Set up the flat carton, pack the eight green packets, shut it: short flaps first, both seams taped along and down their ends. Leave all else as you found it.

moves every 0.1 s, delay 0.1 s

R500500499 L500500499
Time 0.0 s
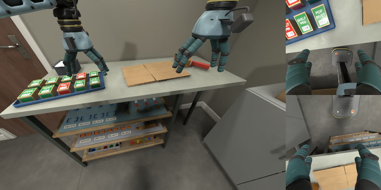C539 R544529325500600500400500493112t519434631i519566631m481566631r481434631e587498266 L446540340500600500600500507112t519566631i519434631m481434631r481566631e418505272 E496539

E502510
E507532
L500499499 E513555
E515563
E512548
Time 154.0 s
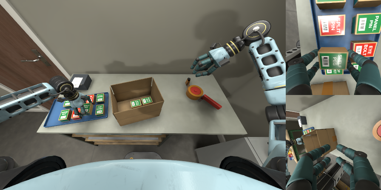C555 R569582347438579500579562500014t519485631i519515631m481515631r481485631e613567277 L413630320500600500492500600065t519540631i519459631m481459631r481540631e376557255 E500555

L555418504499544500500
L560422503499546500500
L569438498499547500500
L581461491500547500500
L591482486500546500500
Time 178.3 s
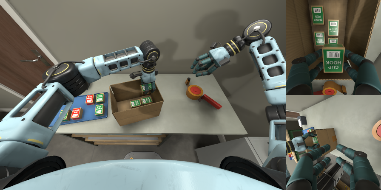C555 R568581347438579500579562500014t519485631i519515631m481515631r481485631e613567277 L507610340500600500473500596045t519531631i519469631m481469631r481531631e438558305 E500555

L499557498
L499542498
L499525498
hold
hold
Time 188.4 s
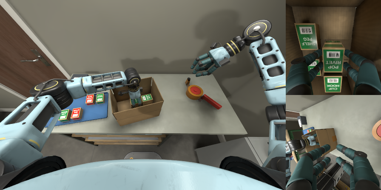C555 R569582347438579500579562500014t519485631i519515631m481515631r481485631e613567277 L488635335500600501473500596051t519533631i519467631m481466631r481533631e420569299 E500555

Li500498500m500498500
L499496499
L499478499
L499456499
L499432499
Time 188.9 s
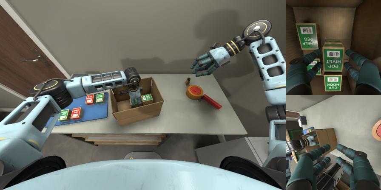C555 R569582347438579500579562500014t519485631i519515631m481515631r481485631e613567277 L488633335500600501473500596058t519537631i519463631m481463631r481537631e420568299 E500555

L497418499
L489417500
L475427502499501500500
L446451507499502500500
L418475512499503500500
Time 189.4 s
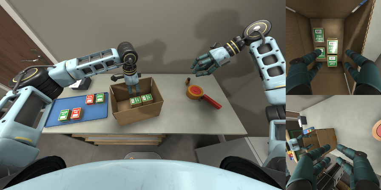C555 R568582347438578500578562500014t519485631i519515631m481515631r481485631e612567277 L485603335501600501473499596058t519537631i519463631m481463631r481537631e416556301 E500555

L398491516
L390499517499503501500
L392506516500503501500
L400516514500503501500
L422542511500503501500
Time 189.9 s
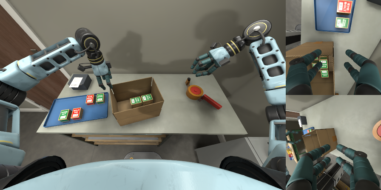C555 R569581347438579500579562500014t519485631i519515631m481515631r481485631e613567277 L443597343501600500477500597058t519537631i519463631m481463631r481537631e391554283 E500555

L445567509500503501500
L465577506500503501500
L477570503e500517496
L487547501
L493524499501501501500
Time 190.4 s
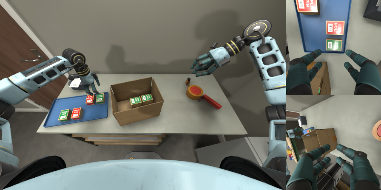C555 R569581347438579500579562500014t519485631i519515631m481515631r481485631e613567277 L424620346501600499481501598058t519537631i519463631m481463631r481537631e388560278 E500555

hold
L499502498
hold
hold
L500504499t500512500i500488500m500488500r500512500
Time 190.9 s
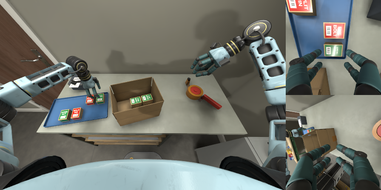C555 R569582347438579500579562500014t519485631i519515631m481515631r481485631e613567277 L422627346501600500482500598058t519537631i519463631m481463631r481537631e388561278 E500555

L500509499r500513500
L500512499i500489500r500511500
L500513499501501501500t500504500
L500513499
L500514499
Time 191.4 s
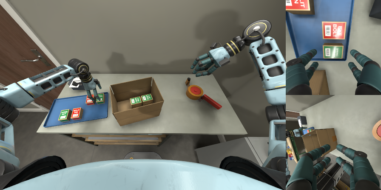C555 R569582347438579500579562500014t519485631i519515631m481515631r481485631e613567277 L422631346500600500482500598082t519549631i519451631m481452631r481549631e388562278 E500555

L500518499
L500522499
L500526498
L500527498
L500520499
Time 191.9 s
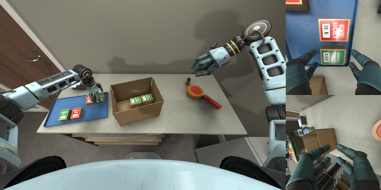C555 R569582347438579500579562500014t519485631i519515631m481515631r481485631e613567277 L422640346500600500483500598082t519549631i519451631m481451631r481549631e390565279 E500555

L500511499
hold
hold
hold
Lt500494500i500505500m500506500r500494500
Lt500488500i500511500m500512500r500488500
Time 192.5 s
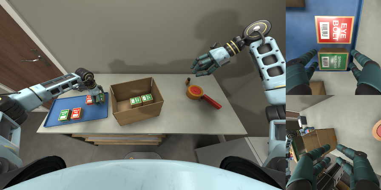C555 R569582347438579500579562500014t519485631i519515631m481515631r481485631e613567277 L422644346500600501483499598081t519549631i519452631m481452631r481548631e391567279 E500555

Li500511500m500511500r500489500
Lt500496500i500506500m500506500r500494500
Lt500495500i500509500m500510500r500491500
Lt500492500i500513499m500514499r500487499
L500496499
L500480499500501500500
L501458499500504500500
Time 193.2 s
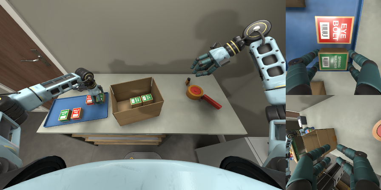C555 R569582347438579500579562500014t519485631i519515631m481515631r481485631e613567277 L422643346500600501483499598065t519540631i519459631m481459631r481540631e391567279 E500555

L506432497500515500500
L511413495500527500500
L516400494499537500500
L521399492499543500500
L536418482499545500500
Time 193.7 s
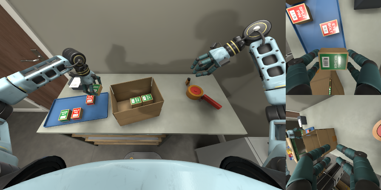C555 R569581347438579500579562500014t519485631i519515631m481515631r481485631e613567277 L426612346500600501514499599065t519540631i519459631m481459631r481540631e387558278 E500555

L555443470499546501500e510483514
L573469458499547501500e516490519
L586486450499547500500e523496525
L591495446499546500500e530500530
L590499446499544500500e540501535
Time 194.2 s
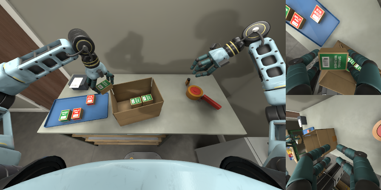C555 R569582347438579500579562500014t519485631i519515631m481515631r481485631e613567277 L456594330499600501577500564065t519540631i519459631m481459631r481540631e394552287 E500555

L579499452499539500500
L563500461499532499500
L540500474499520499500
L519500485
hold
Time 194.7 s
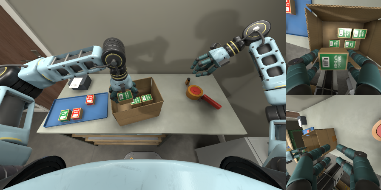C555 R568582347438579500579562500014t519485631i519515631m481515631r481485631e612567277 L480594315499600501596501528065t519540631i519459631m481459631r481540631e407552297 E500555

hold
hold
hold
L500517500500501499500
L499537501499501499500
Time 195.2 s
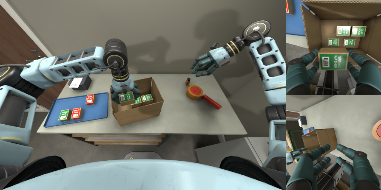C555 R569582347438579500579562500014t519485631i519515631m481515631r481485631e613567277 L481594315500600500596500528065t519540631i519459631m481459631r481540631e408552297 E500555

L499560500
L499573500
L499576499
L499571498
L499557497
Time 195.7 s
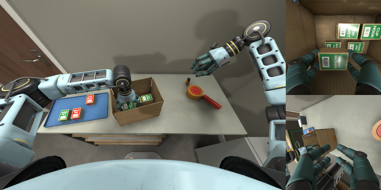C555 R569582347438579500579562500014t519485631i519515631m481515631r481485631e613567276 L481623316500600499596500527065t519540631i519459631m481459631r481540631e408565294 E500555

L499542497
L499525498
hold
hold
hold
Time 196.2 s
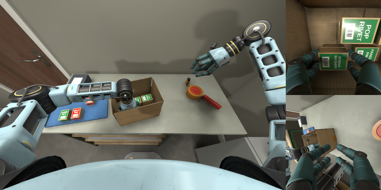C555 R569582347438579500579562500014t519485631i519515631m481515631r481485631e613567277 L481635315500600499596500527065t519540631i519459631m481459631r481540631e408570293 E500555

hold
Lt500496500i500506500m500506500r500494500
Lt500501500i500501500m500501500r500501500
Lt500502500i500498500m500498500r500502500
L499500499t500504500i500496500m500496500r500504500
Lt500505500i500494500m500494500r500505500
Lt500505500
Lt500503500i500497500m500497500
hold
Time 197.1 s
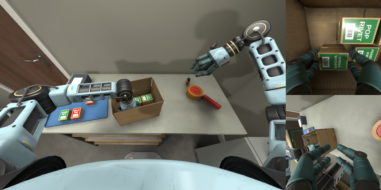C555 R569582347438579500579562500014t519485631i519515631m481515631r481485631e613567277 L481635315500600499596500527078t519547631i519453631m481453631r481546631e408570293 E500555

L500489499
L500471499
L499449499
L499430499
L497420500500499500500
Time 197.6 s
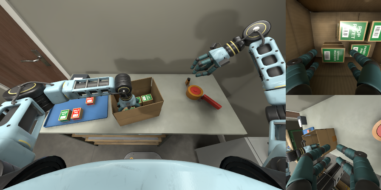C555 R569582347438579500579562500014t519485631i519515631m481515631r481485631e613567277 L481624316501600500596500527078t519547631i519453631m481453631r481547631e407566294 E500555

L493418500500498500500
L474433502500491500500e484468494
L446459506499480500500
L420482509499471500500
L403494511499465500500
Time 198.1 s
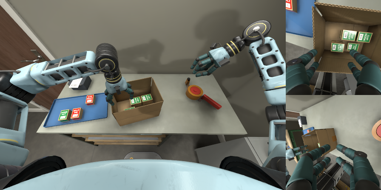C555 R568582347438578500578562500014t519485631i519515631m481515631r481485631e612567277 L470597317501600500592499540078t519547631i519453631m481453631r481547631e400554292 E500555

L397503509499463501500
L397510506499461501500
L400521500499461501500
L402531494500461501500
L404539489500461502500
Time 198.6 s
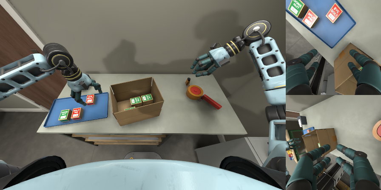C555 R569582347438579500579562500014t519485631i519515631m481515631r481485631e613567277 L429601321502600500558499582078t519547631i519453631m481453631r481547631e379552266 E500555

L404543487500461502500
L405544486500462502500
L406544486500463502500
L414540487500466502500
L426535488500470501500
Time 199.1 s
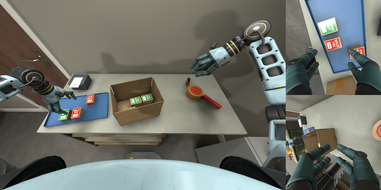C555 R569582348438579500579562500014t519485631i519515631m481515631r481485631e613567277 L390619316502600500507500600078t519547631i519453631m481453631r481547631e373550244 E500555

L446525490500478501500
L469514493
hold
hold
L499500499500499501500
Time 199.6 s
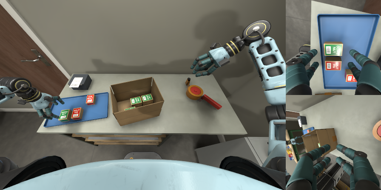C555 R569582348438579500579562500014t519485631i519515631m481515631r481485631e613567277 L373627314501600500483501599078t519547631i519453631m481453631r481547631e373549240 E500555

L500500499
hold
L500502499t500502500i500498500m500498500r500502500
L501512499501500501500
L501524499m500498500r500502500
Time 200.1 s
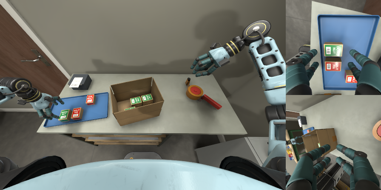C555 R569582348438579500579562500014t519485631i519515631m481515631r481485631e613567277 L373628314500600500482500598080t519548631i519452631m481452631r481548631e373549241 E500555

L501532499
L500533499
L500532499
L500528499
L500519499
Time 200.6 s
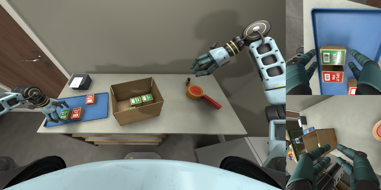C555 R569582348438579500579562500014t519485631i519515631m481515631r481485631e613567277 L373640314500600500482500598081t519549631i519451631m481451631r481549631e374552244 E500555

hold
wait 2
L501499499
hold
Lt500489500i500511500m500511500r500489500
hold
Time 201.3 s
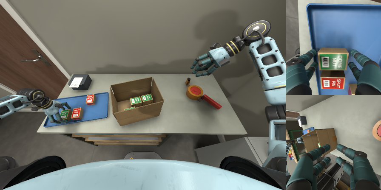C555 R569582348438579500579562500014t519485631i519515631m481515631r481485631e613567277 L373644314500600500482500598081t519549631i519451631m481451631r481549631e374553245 E500555

Lt500494500i500505500m500505500r500495500
Lt500498500i500504500m500504500r500496500
Lt500495499i500509499m500509499r500491499
Lt500492499i500514499m500514499r500487499
L501490499i500513499m500513499
L502473499
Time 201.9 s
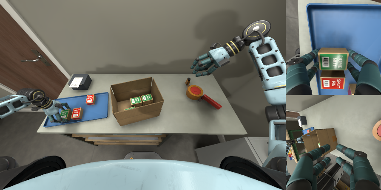C555 R569582348438579500579562500014t519485631i519515631m481515631r481485631e613567277 L373644314500600500482500598065t519540631i519459631m481459631r481540631e374553245 E500555

L515457501500505500500
L537448504500512500500
L559444507500520500500
L574444508500526500500
L582444509500529500500
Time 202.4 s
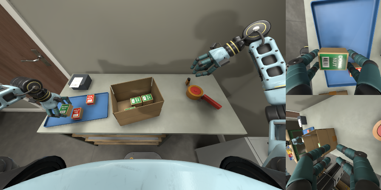C555 R569582348438579500579562500014t519485631i519515631m481515631r481485631e613567277 L389623316500600501501499600065t519540631i519459631m481459631r481540631e373550243 E500555

Re499501501 L586445510499530500500e505505533
L587445510499530500500e508505545
L586444510499530500500e514502556
L588449508500531500500
L591458506500531500500
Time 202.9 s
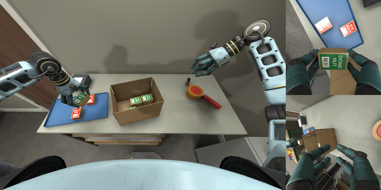C555 R569582348438579500579562500014t519485631i519515631m481515631r481485631e613568277 L425601321499600500543500590065t519540631i519459631m481459631r481540631e377551261 E500555

L595471504500531499500
L599484501499530499500
L601493499499530499500
L603498498500530499500e569500564
L603499497500530499500
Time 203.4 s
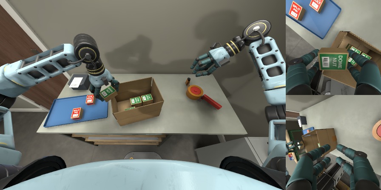C555 R569582347438579500579562500014t519485631i519515631m481515631r481485631e613567277 L461594322499600500574501567065t519540631i519459631m481459631r481540631e392552284 E500555

L601500497500530499500
L592500496500527499500
L579500497501524499500
L557499497501517499500
L532500497501510499500
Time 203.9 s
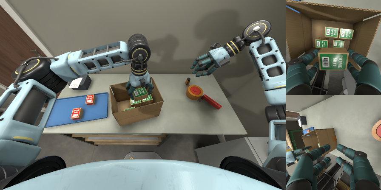C555 R568582347438579500579562500014t519485631i519515631m481515631r481485631e612567276 L501594322498600500595502531065t519540631i519459631m481459631r481540631e428551304 E500555

L513499498
hold
L500499499
hold
L500502499500500499500
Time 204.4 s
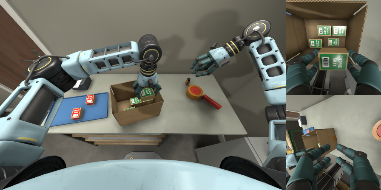C555 R568582347438579500579562500014t519485631i519515631m481515631r481485631e613568277 L505594322499600500596501528065t519540631i519459631m481459631r481540631e432551305 E500555

L499517500
L498536502500500498500
L498558502
L498572501
L499576499
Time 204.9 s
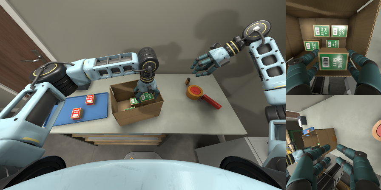C555 R568582347438579500579562500014t519485631i519515631m481515631r481485631e612568277 L505607323501600500596499528065t519540631i519459631m481459631r481540631e430555305 E500555

L499571498
L499557498
L499542498
L499525498
hold
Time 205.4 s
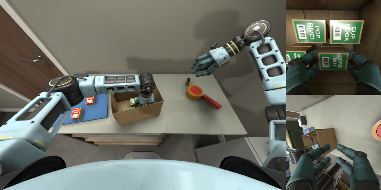C555 R568582347438579500579562500014t519485631i519515631m481515631r481485631e612568277 L505633323501600500596499528065t519540631i519459631m481459631r481540631e431567302 E500555

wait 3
Lt500497500i500506500m500506500r500494500
Lt500499500i500501500m500500501r500500501
Lt500502500i500498500m500498500r500502500
L499500499t500504500i500496500m500496500r500504500
Lt500506500i500494500m500494500r500506500
Lt500506500
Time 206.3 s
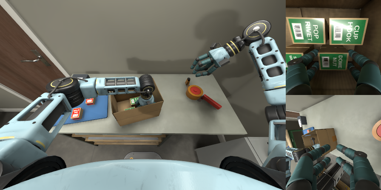C555 R568582347438579500579562500014t519485631i519515631m481515631r481485631e612568277 L505635322501600500596499528071t519543631i519457631m481456631r481543631e431569302 E500555

Lt500503500i500497500m500497500r500503500
hold
L499497499
L499493499
L499480499
